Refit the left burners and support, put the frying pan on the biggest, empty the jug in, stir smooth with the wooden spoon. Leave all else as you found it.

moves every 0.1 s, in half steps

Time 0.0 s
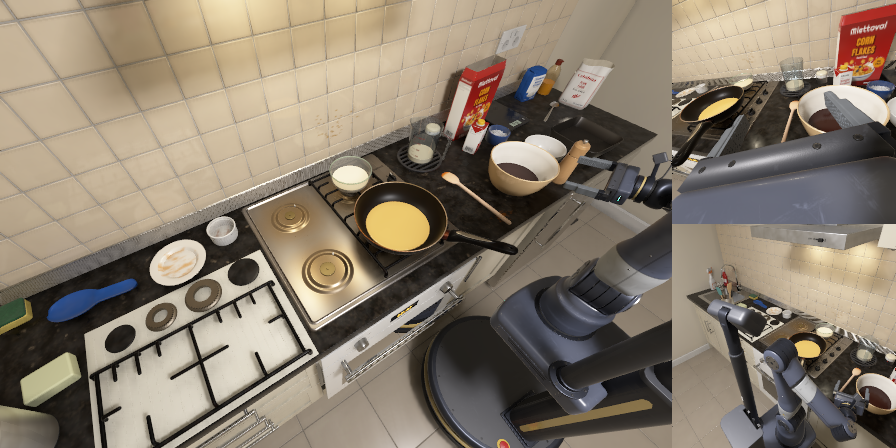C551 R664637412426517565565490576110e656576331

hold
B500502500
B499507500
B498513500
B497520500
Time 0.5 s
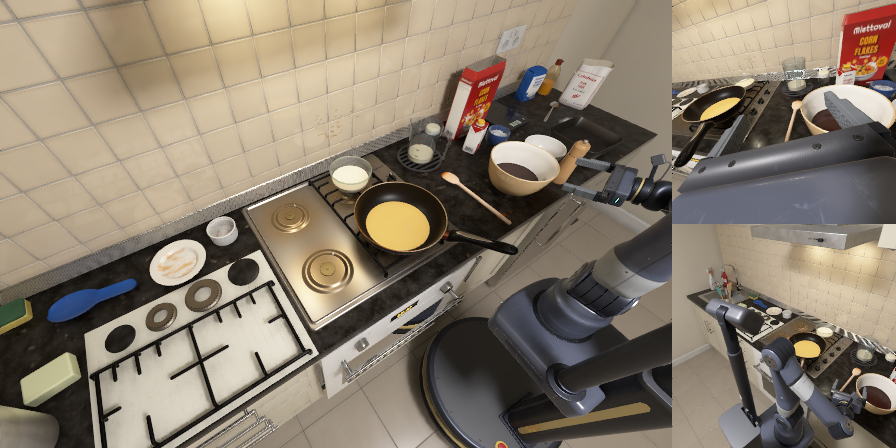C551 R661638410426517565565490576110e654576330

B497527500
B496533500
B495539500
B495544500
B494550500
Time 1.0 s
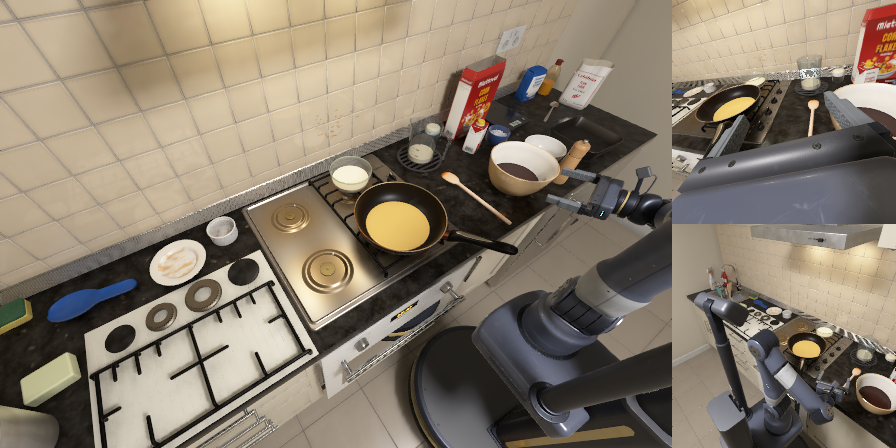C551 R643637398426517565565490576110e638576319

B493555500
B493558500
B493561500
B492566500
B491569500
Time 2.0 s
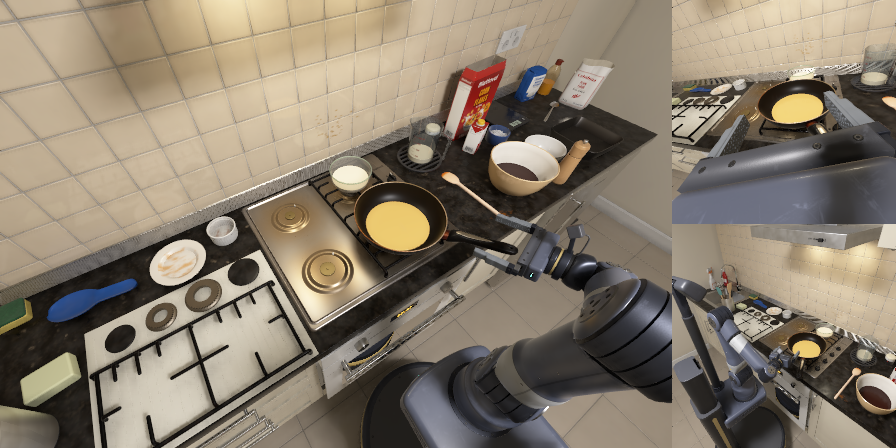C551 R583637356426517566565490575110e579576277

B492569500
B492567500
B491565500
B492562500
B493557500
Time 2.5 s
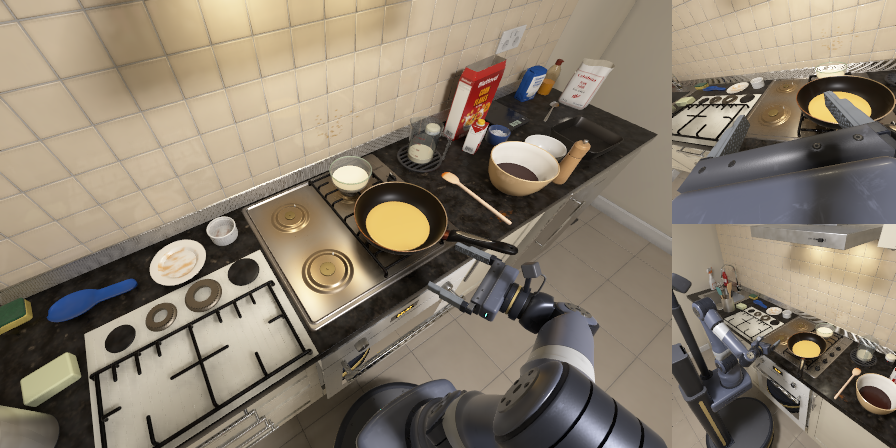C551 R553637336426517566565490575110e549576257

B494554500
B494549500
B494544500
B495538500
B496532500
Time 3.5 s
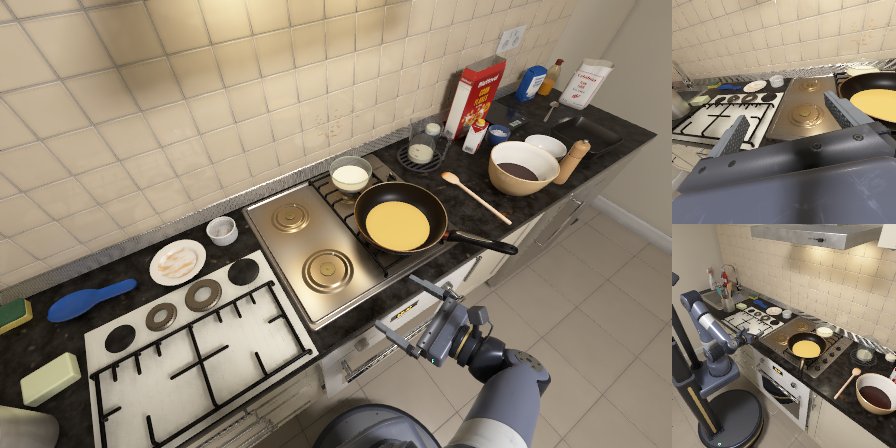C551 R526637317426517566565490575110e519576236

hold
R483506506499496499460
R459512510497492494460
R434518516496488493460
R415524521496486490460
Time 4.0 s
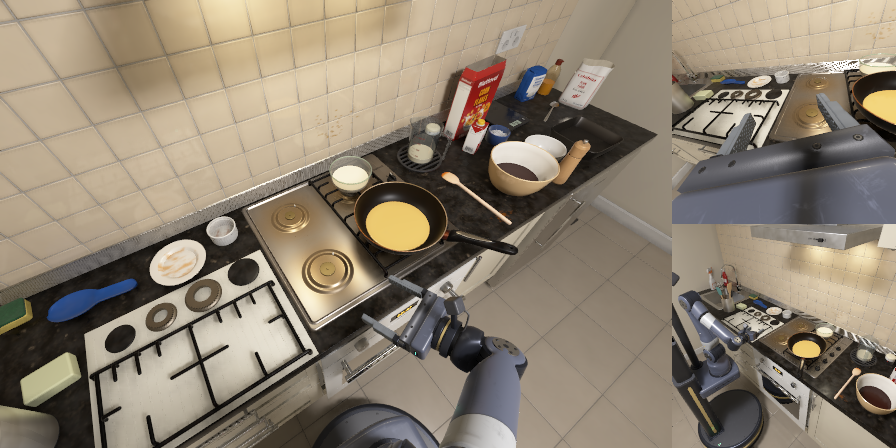C551 R516640320423521560559489580086e519576234

R406530523493484487460
R401530524493482487460
R401530524493482487460
R401530524493482487460
R400530525494482489460
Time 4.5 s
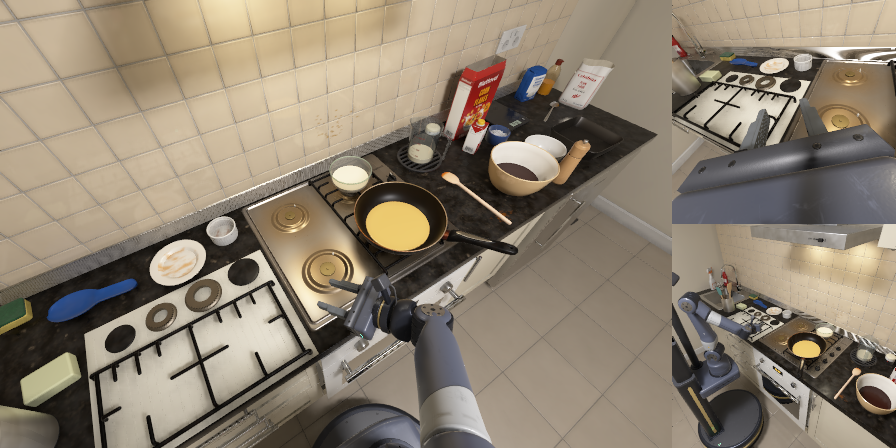C551 R488648327417534545543489589041e526576235

R403528525494482489467
R403530525493482487500
R403530525493482487500
R403530525494482489500
R403528525494482489500
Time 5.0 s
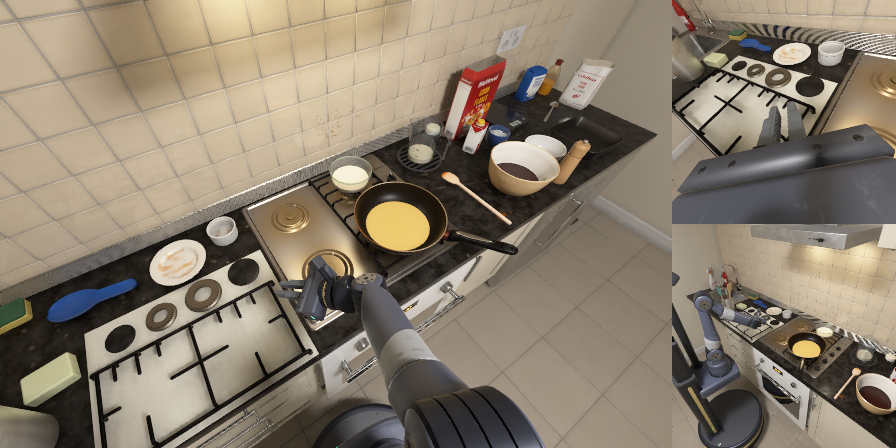C551 R461656334415545528526490596012e526576252

R403530525493482487500
R403528525494482489500
R403528525494482489500
R403530525494482489500
R406530525493484487500
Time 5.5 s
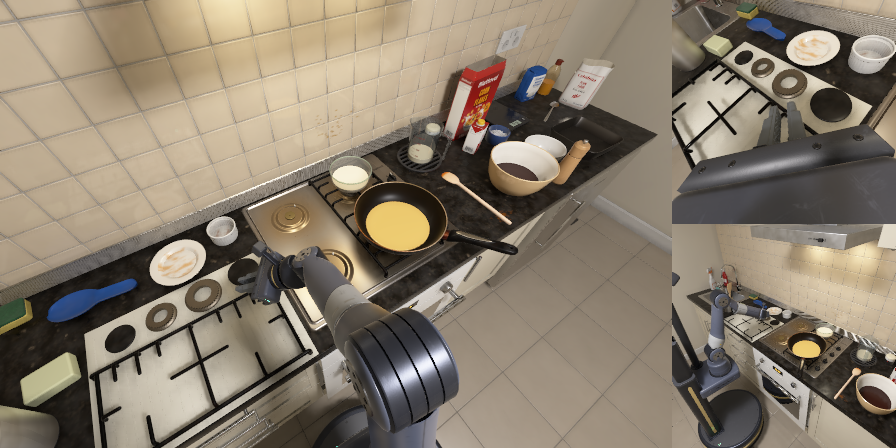C551 R434664341418556510509494599012e514581272

R406528525493484487500
R404528527494482489500
R413532524494484492500
R430538518496488493500
R449544515497492494500
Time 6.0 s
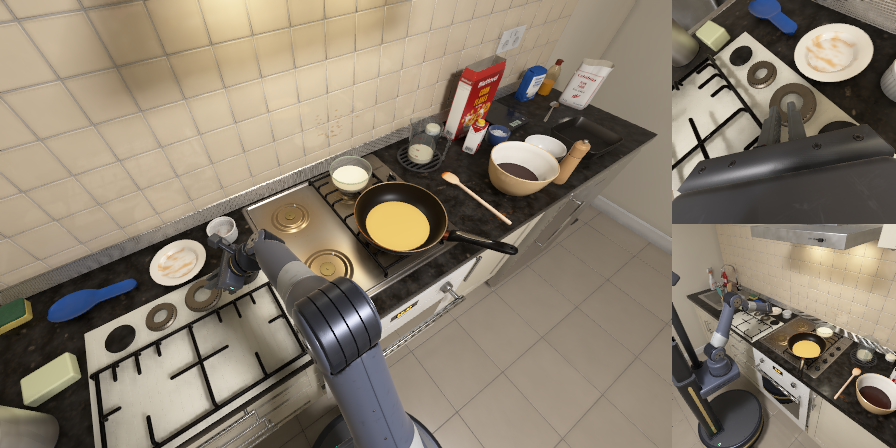C551 R410674346423564496494500600012e498593288

R470542510499496499500
R485534504
R494520500
hold
R503498500500500500500
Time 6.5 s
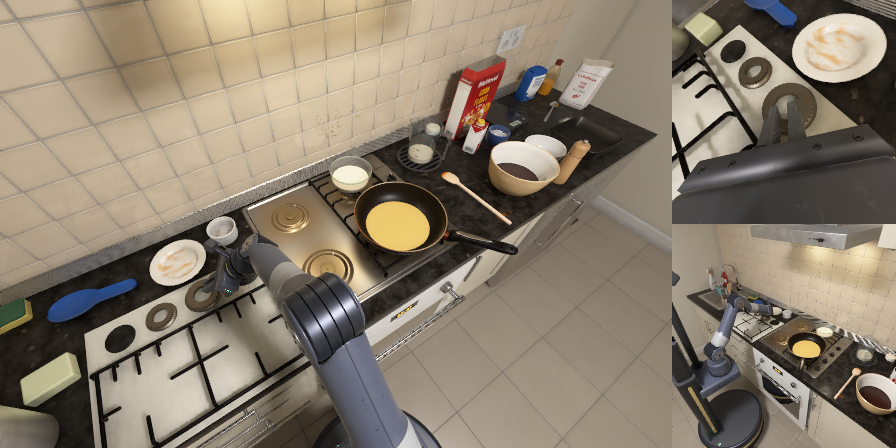C551 R407680348423564495493500600012e493598293

hold
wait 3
R503498497
R504496496
hold
hold
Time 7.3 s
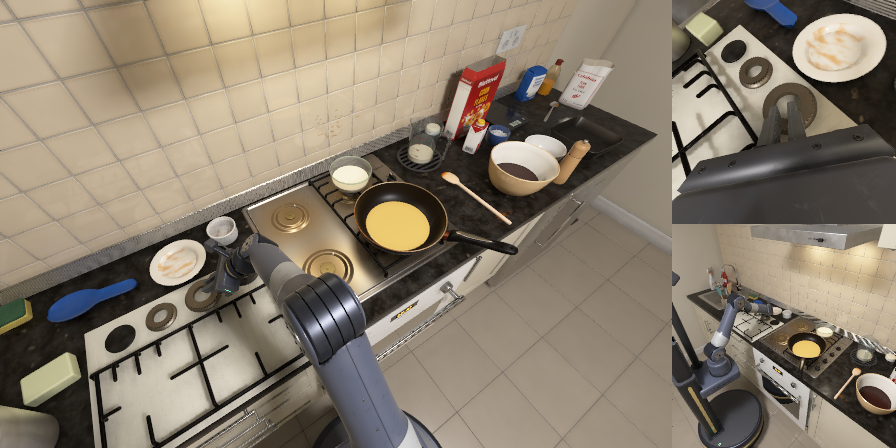C551 R407680347423564495493500600012e493598292

hold
R489508500
R476518499
R470526499
R472528500
R482526499
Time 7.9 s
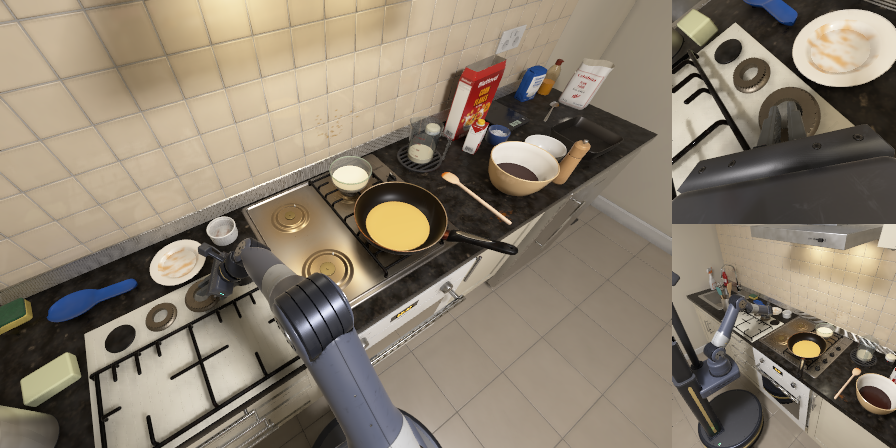C551 R401686348424564494493500600012e489602295

R493520499
R501512499
R503502500500500500519
hold
hold
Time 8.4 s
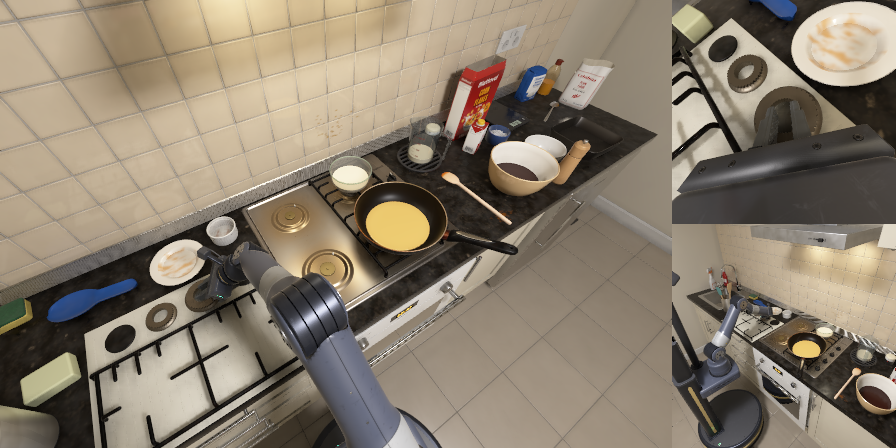C551 R400689348424564494493500600025e488604296

hold
hold
hold
R506480500
R511460500
R523438503501502501500
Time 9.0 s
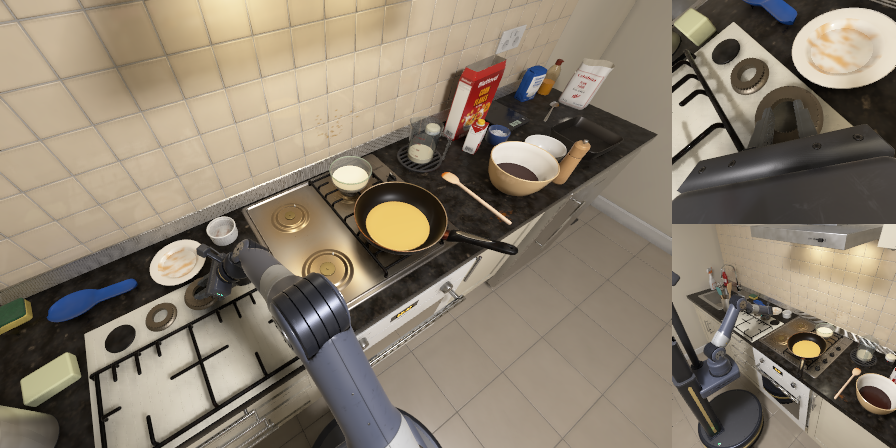C551 R401685348424564495493500600030e489602295

R538428507500506500500
R562440513500512500500
R584460517500518500500
R598480520500520500500
R602492521500522500500
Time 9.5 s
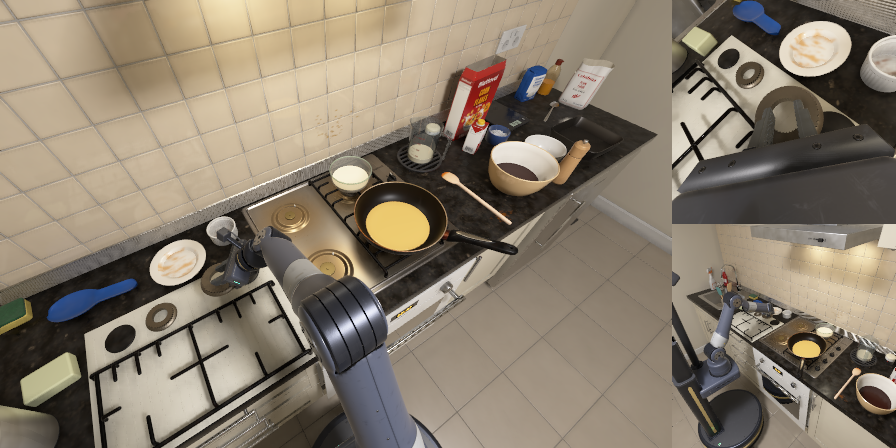C551 R419672352423564504506500600030e501591288

R604498523500522500500
R601498523500522500500
R602498521500522500500
R602500521500524500500
R605500521501524499500
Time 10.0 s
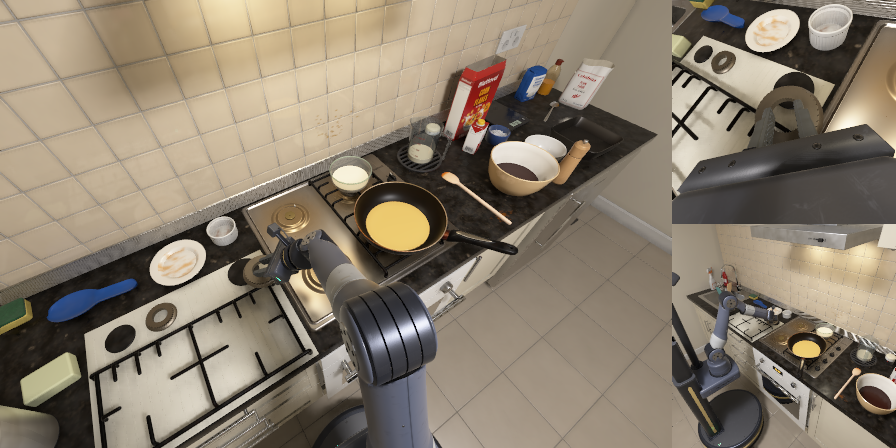C551 R447672358426564521527500596030e514585282

R602498521501522499500
R602498521500522500500
R604500523499522499500
R602502521500522500500
R594508518500520500500
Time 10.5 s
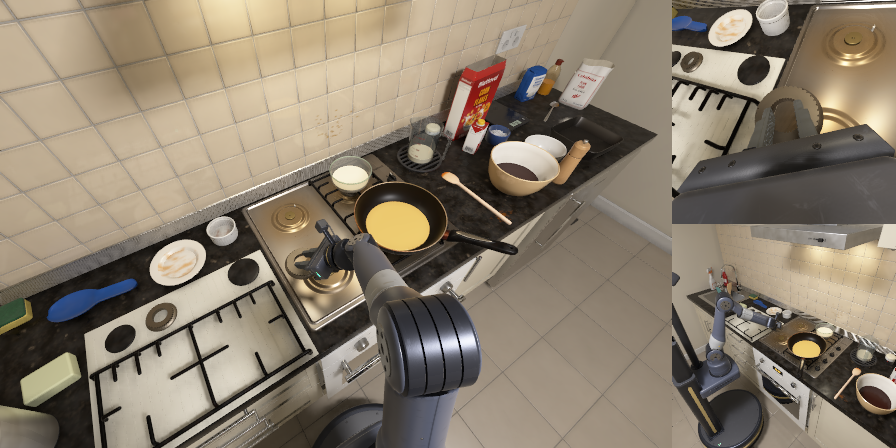C551 R475672364432564536547500588030e523582278

R577522516500516500500
R554536511500510500500
R533538507
R518534504500502497500
R508520500
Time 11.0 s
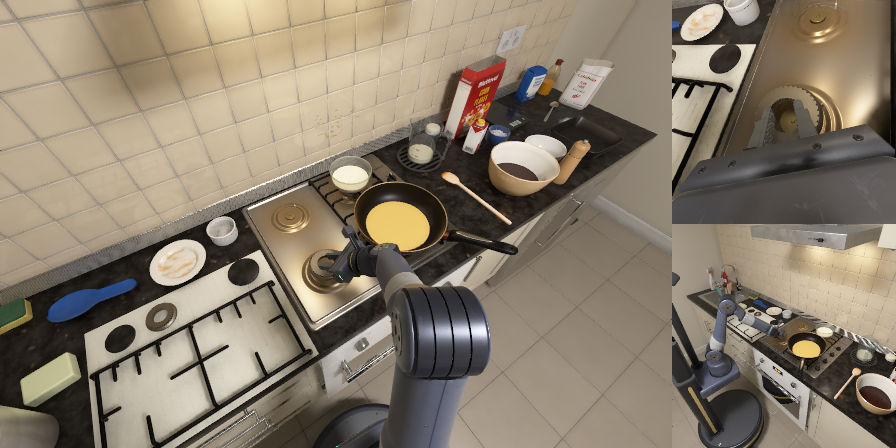C551 R489681367436564542554500584030e527584283

R501506499500500500500
hold
hold
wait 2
R499498499
hold
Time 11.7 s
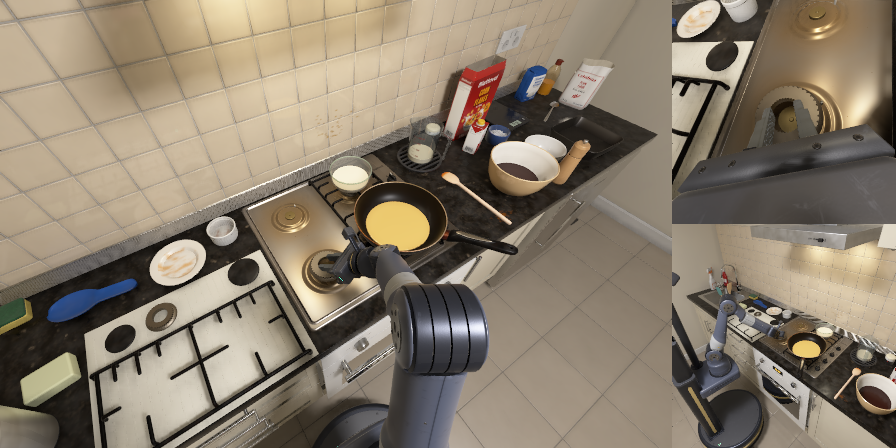C551 R488682367436564541554500584030e527585283

hold
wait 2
R503502503
R504504504
R504504504
R503504503
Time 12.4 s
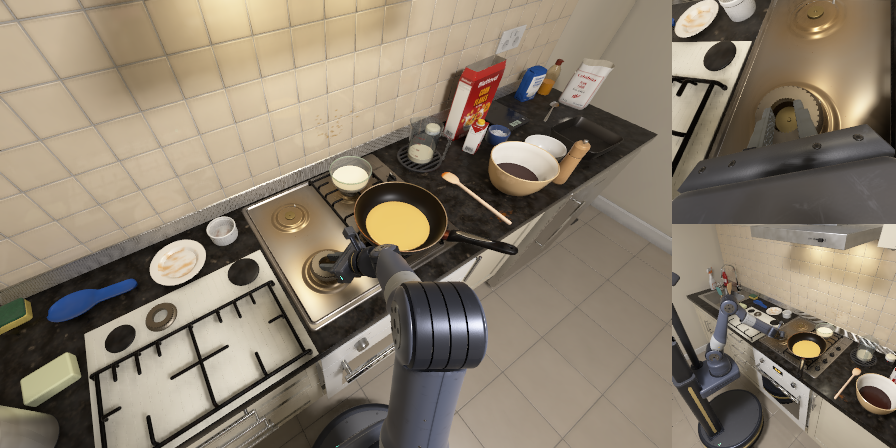C551 R489683368436564541554500584030e528585284

R500506500
R500506500
R501508499
R501508499
R500506497
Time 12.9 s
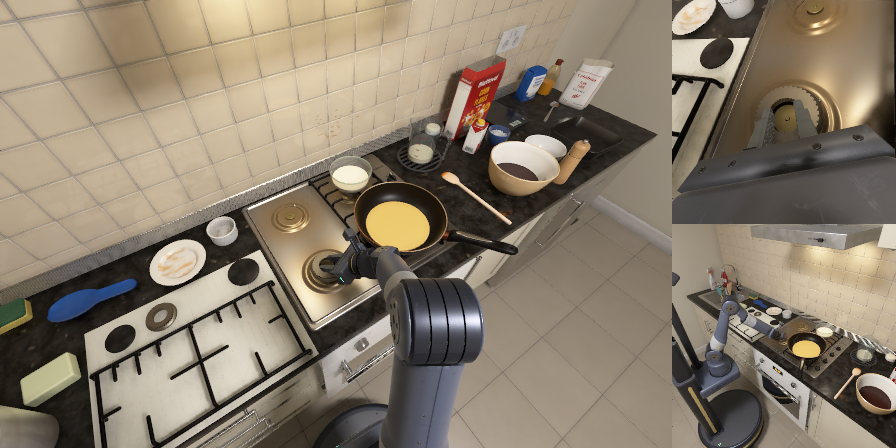C551 R489685369436564541554500584030e528586286

R499506499
R500508500
R501508499
R501508499
R501506499
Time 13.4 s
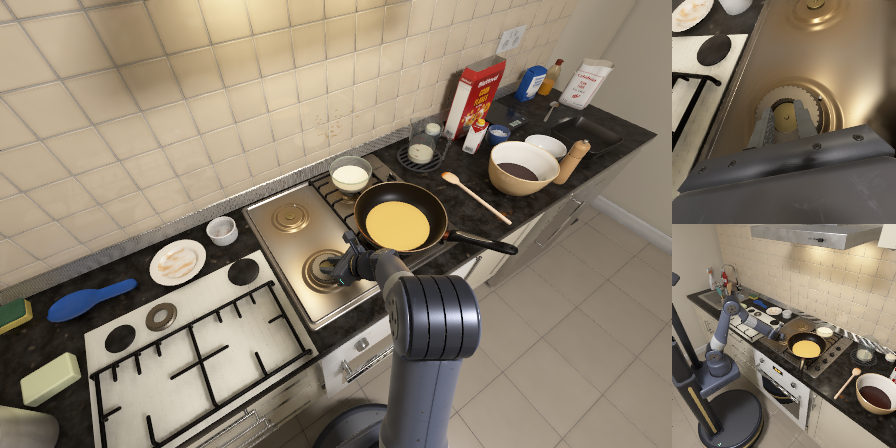C551 R489687368436564541554500584030e527587288

R501506499
R501506499
R501498499
R500498500
hold
hold
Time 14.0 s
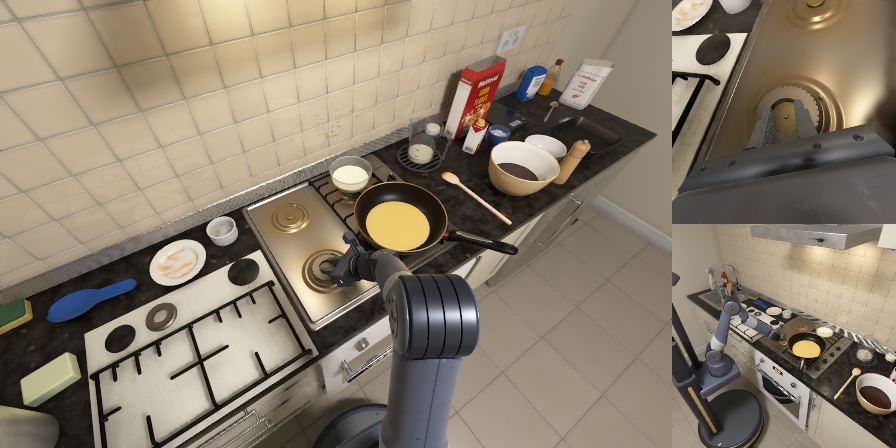C551 R489688369436564541554500584030e527587288

hold
hold
R501498499500500500482
hold
hold
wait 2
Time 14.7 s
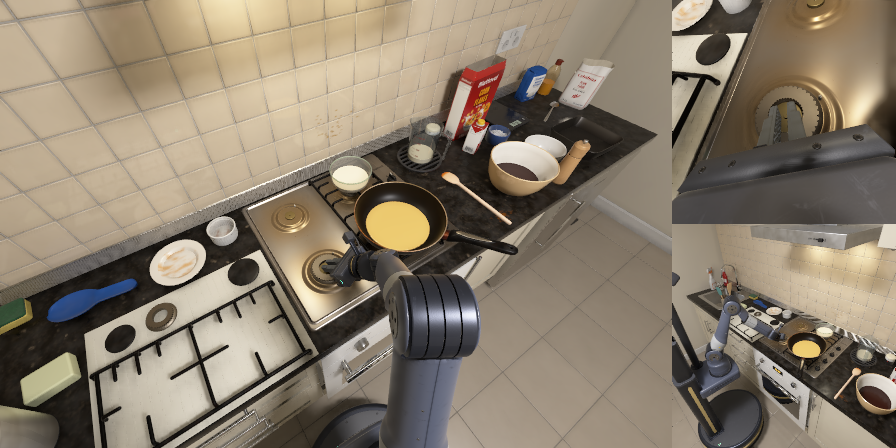C551 R489688368436564541554500584012e527587288

R497488497
R494468497
R482448493500498500500
R463436486500496500500
R437448478500490500500
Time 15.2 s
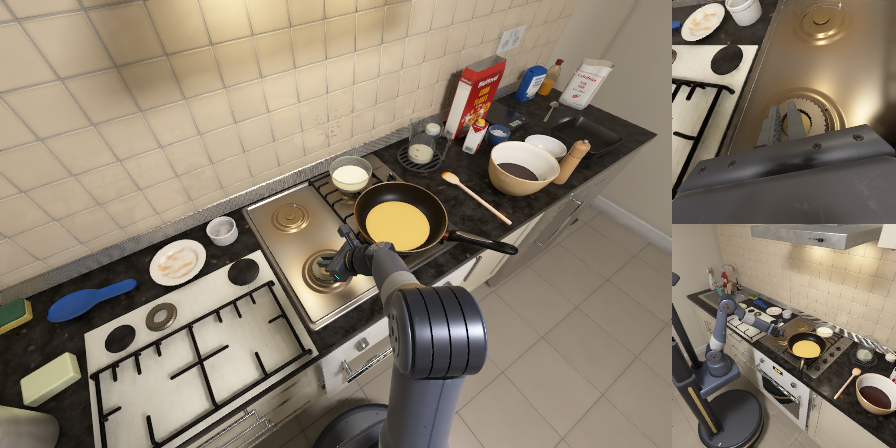C551 R485678367435564541553500585012e526583281

R412470470500484500500
R396488466500480500500
R395496465501480501500
R395500465501480501500
R393500463500480500500
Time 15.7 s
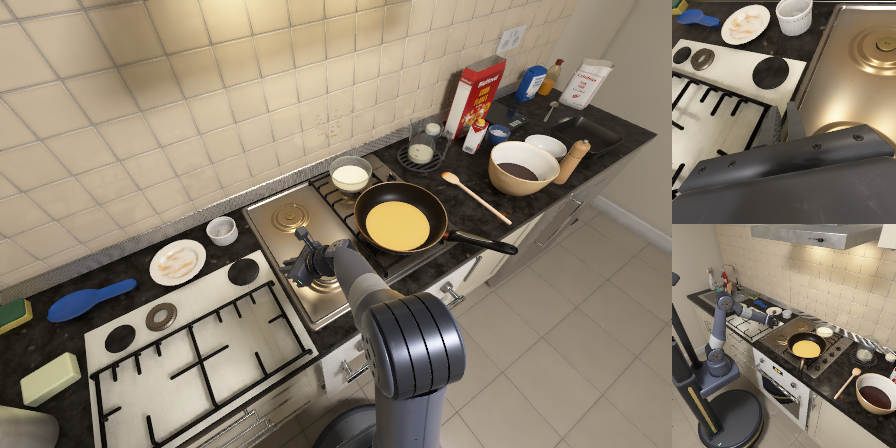C551 R457674358429564529538500593012e518583278

R395500465500480500500
R396500466499480501500
R396498466499480501500
R396498463501480501500
R395498462501480501500
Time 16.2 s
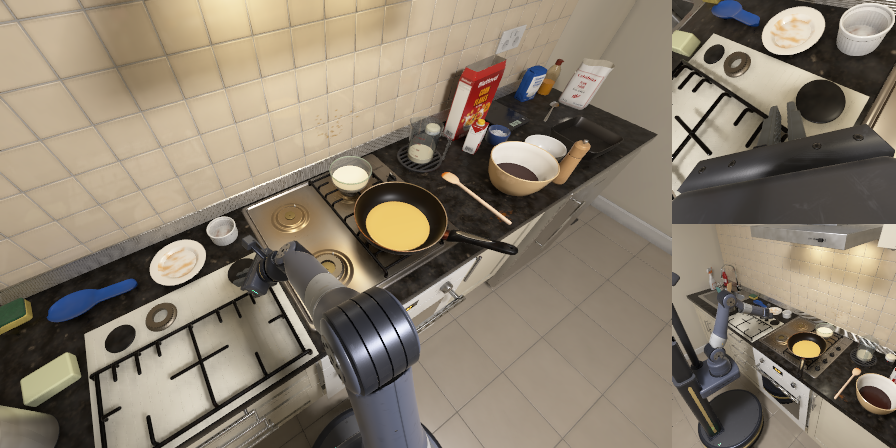C551 R427674348425564515519500598012e506586281

R398498465500480500500
R396498466500480500500
R395500465499480501500
R396500463499480501500
R398500465501482501500
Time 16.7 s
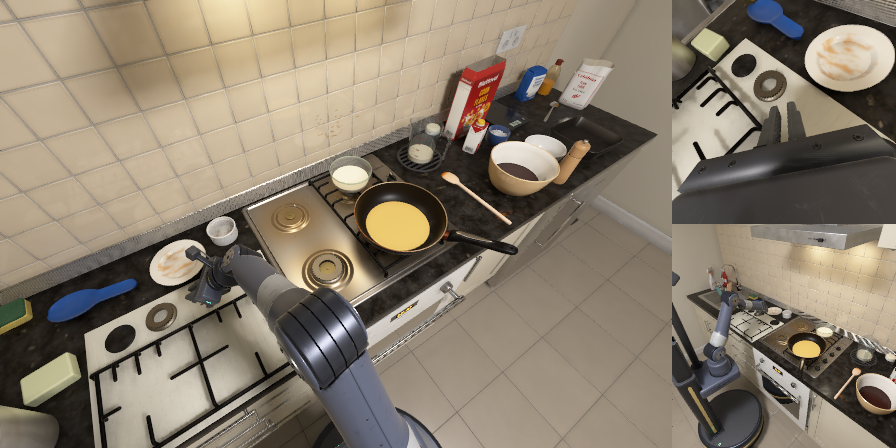C551 R398674338424565500500500600012e492594284

R410508469501484501500
R428524474499488501500
R455534484499492501500
R474538489
R490526496
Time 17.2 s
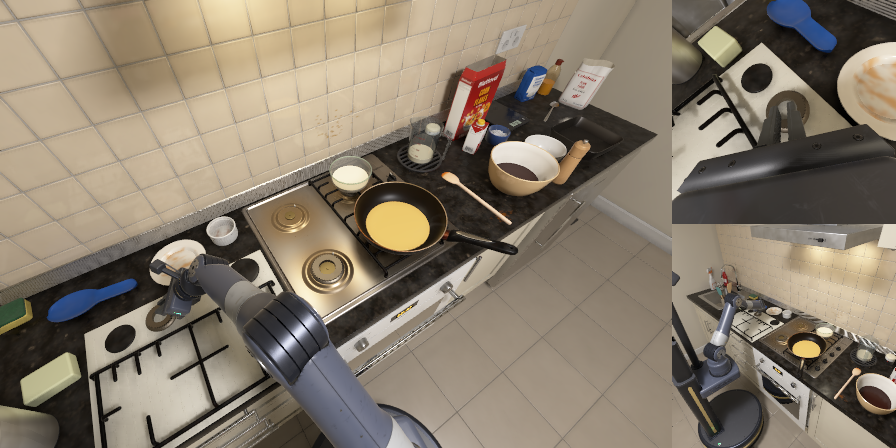C551 R380681332424564492490501600012e480603287

R499510499501500501500
hold
hold
hold
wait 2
R506496500
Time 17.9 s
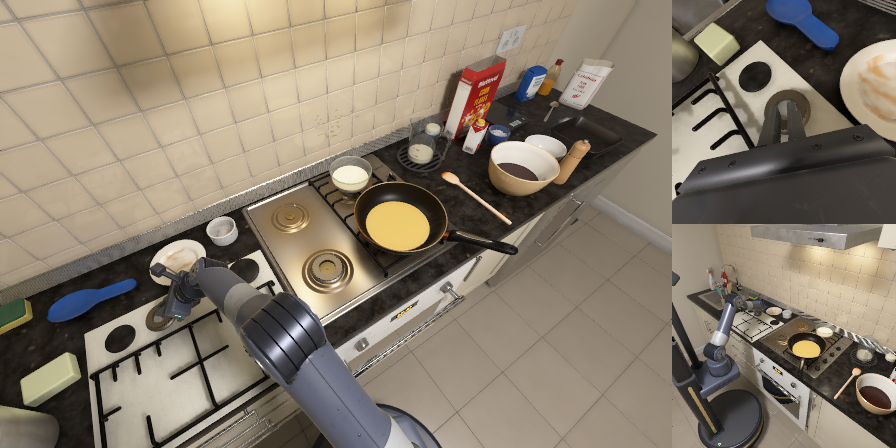C551 R380683332424564493490500600012e479603288

hold
hold
R503498500
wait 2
R493504496
R483512495
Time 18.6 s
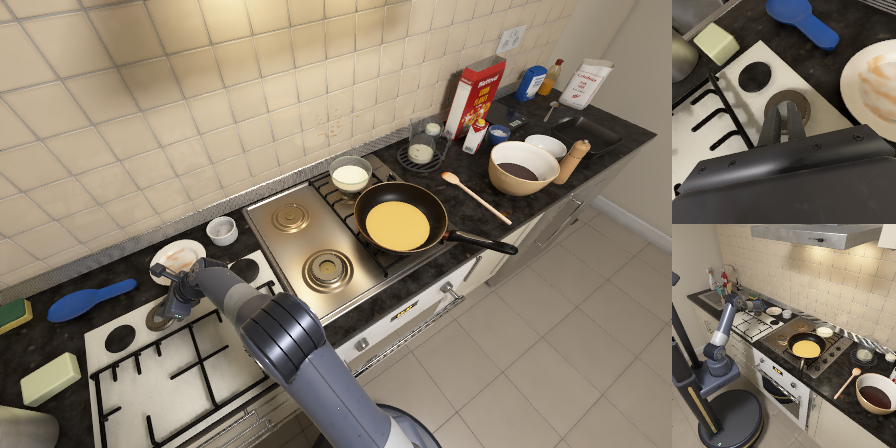C551 R379684332424564493490500600012e479604288

R479518496
R483518497
R491518497
R499516499
hold
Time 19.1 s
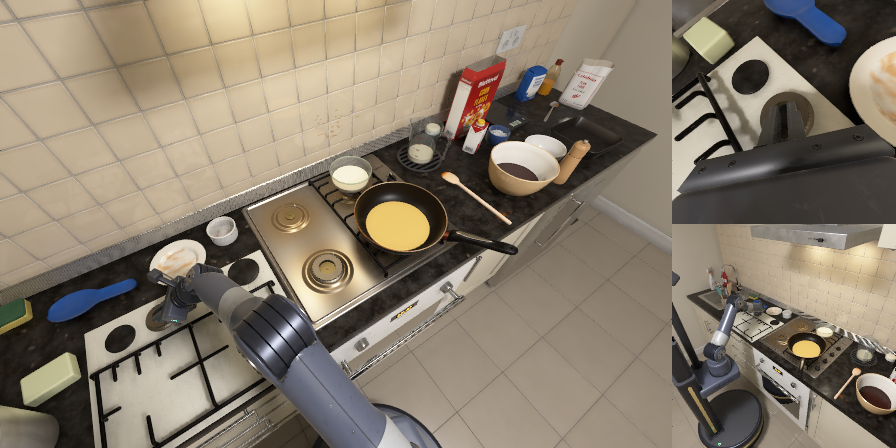C551 R375689332424564493490500600012e475607289

R503500500500500500509
hold
hold
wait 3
R504478501
R509456506
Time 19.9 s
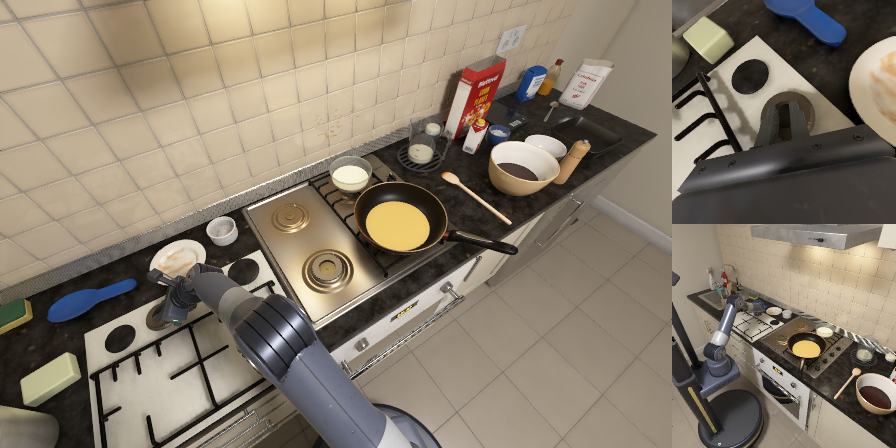C551 R375687332424564493490500600018e476607289

R520436517500504500500
R533428532500508500500
R549440553500512500500
R563464570500518500500
R572484578500520500500
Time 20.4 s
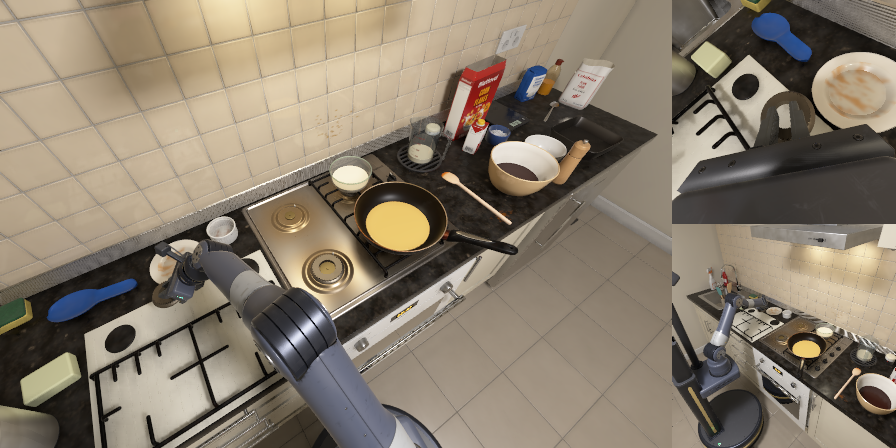C551 R385673343424564500500500600018e484600289

R575492581501522501500
R575498581500522500500
R575498581500522500500
R576498582500522500500
R576498582500522500500
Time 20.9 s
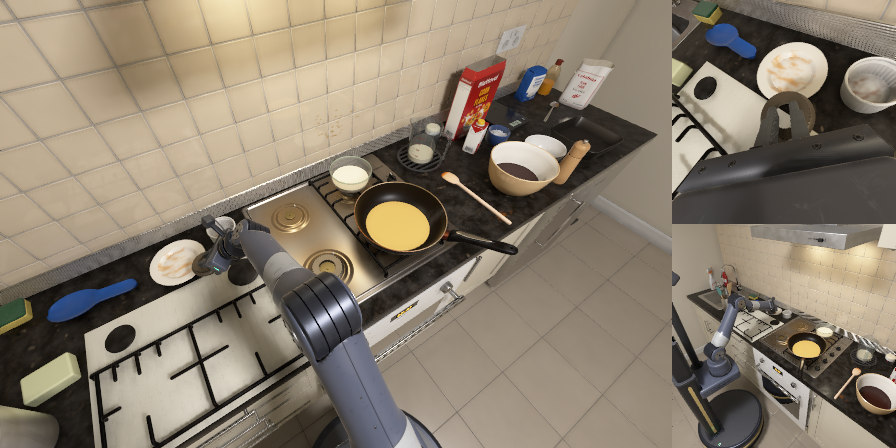C551 R406672366425564515520500598018e493599294

R575498581500522500500
R576500580500522500500
R576500580501522499500
R575498581503522500500
R573498580501522501500
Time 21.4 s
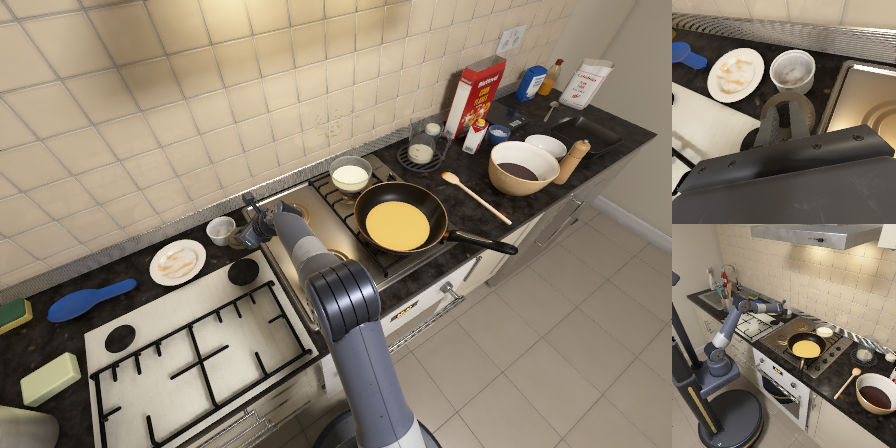C551 R426673389430564530540500592018e501601301

R578498581500524500500
R576498580500522500500
R576498580500522500500
R575502578501522499500
R572504575501522499500
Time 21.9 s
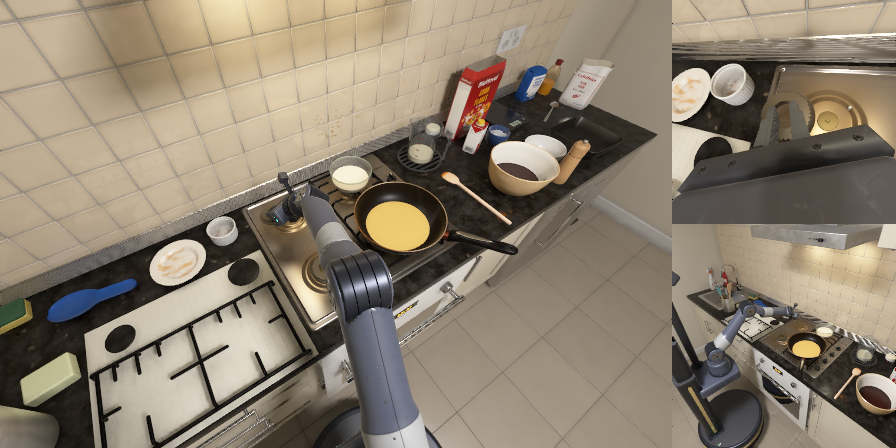C551 R447673411438564544558500581018e507607309

R559520560500516500500
R543534542500510500500
R527538526
R514532514
R507518504501502501500
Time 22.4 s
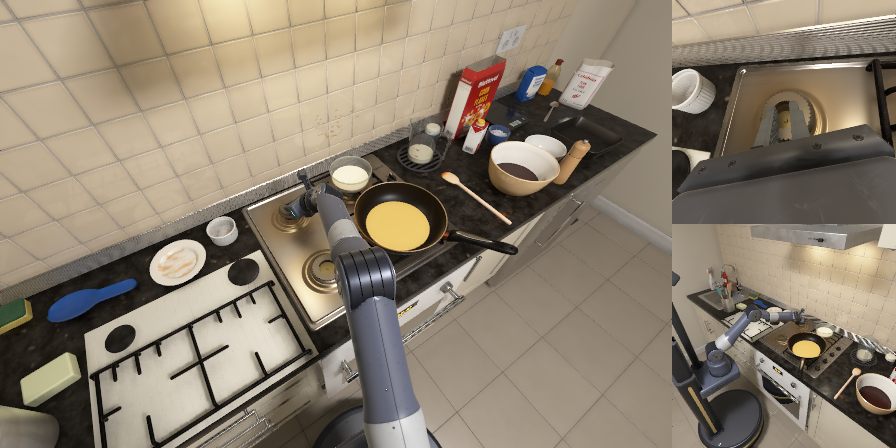C551 R457681423442565549565500576018e510615316

hold
hold
R500498497
hold
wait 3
R499498499
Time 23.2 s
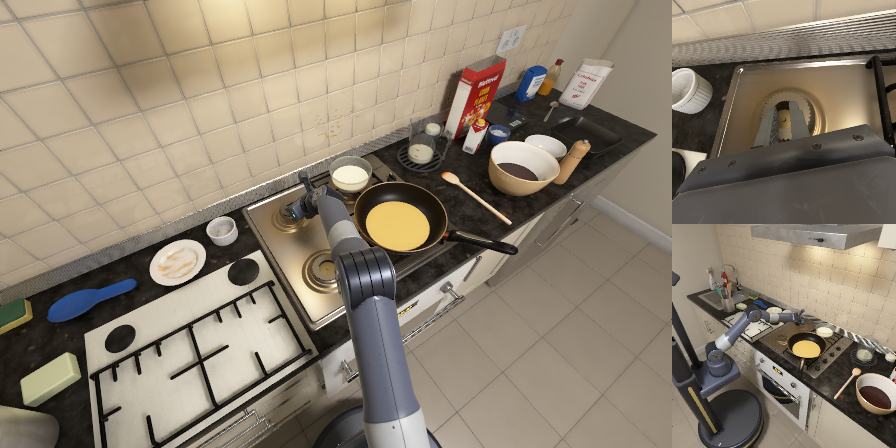C551 R457682423442564550565500576018e510615316

hold
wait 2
R500500497
R497502494
R493502493
R493502493
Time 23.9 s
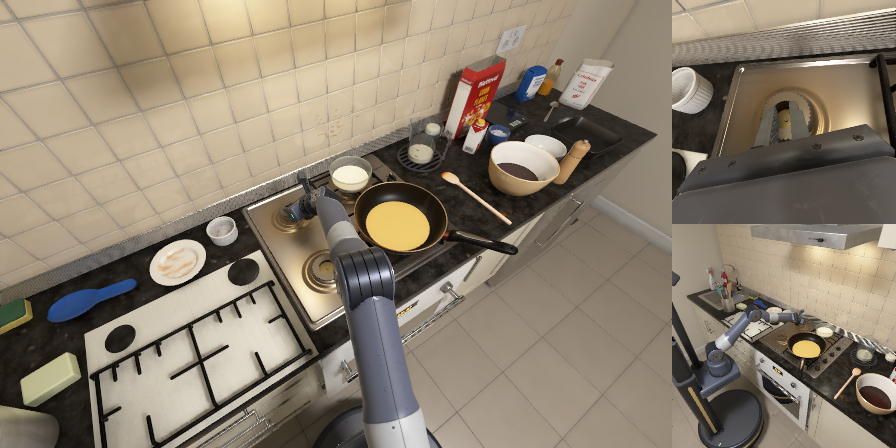C551 R456683422442564550565500576018e510615316

R496502496
R500504497
R500506497
R500508497
R501506499
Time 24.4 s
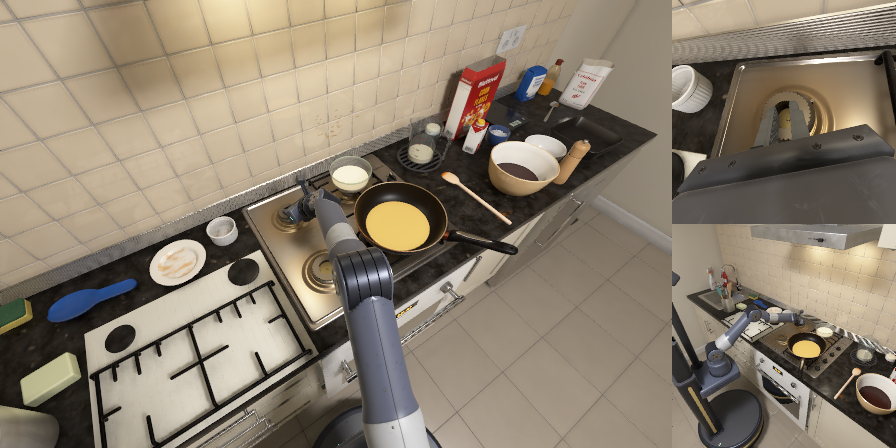C551 R455684422442564550565500576018e509615316

R501506499
R501506499
R501508499
R501506499
R501506499
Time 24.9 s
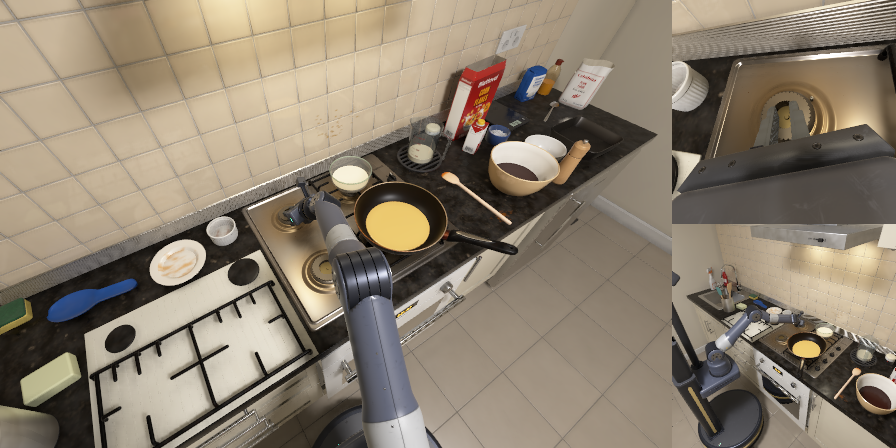C551 R455687422442564550565500576018e509616317

R501506499
R501506499
R501498499
hold
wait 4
R501498499500500500494
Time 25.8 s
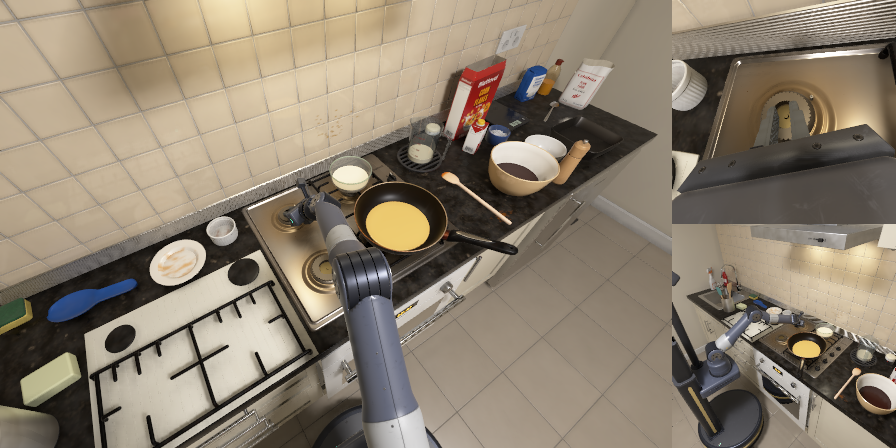C551 R455687422442564550565500576018e509616317

hold
hold
R500498497
hold
R500486497
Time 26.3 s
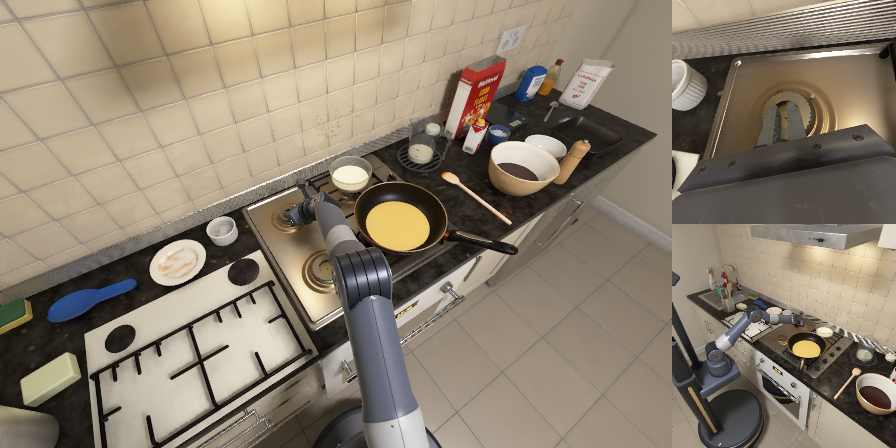C551 R455687421442564550565500576012e509616317

R499466496500500500540
R493448487500496500540
R488442478500490500540
R483450466500482500540
R480474458500472500540
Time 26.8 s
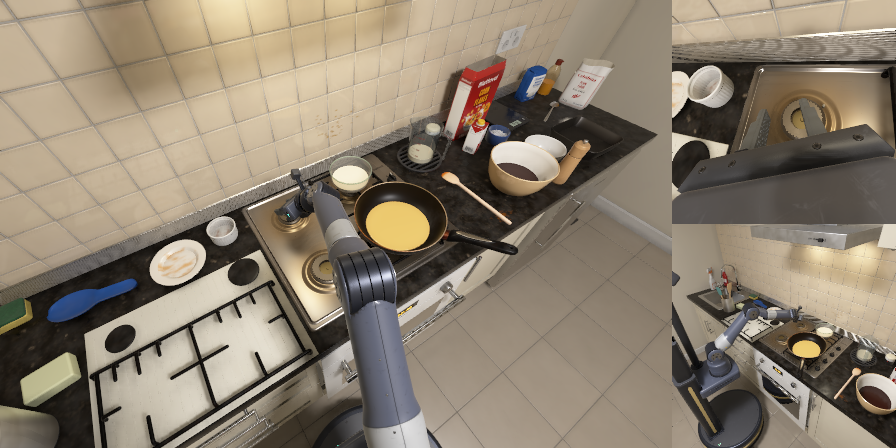C551 R452675416437564544557500582049e510610313

R475490451500466500540
R475496448500464500540
R472498445500462500540
R472498445499462501535
R474498447499462501500
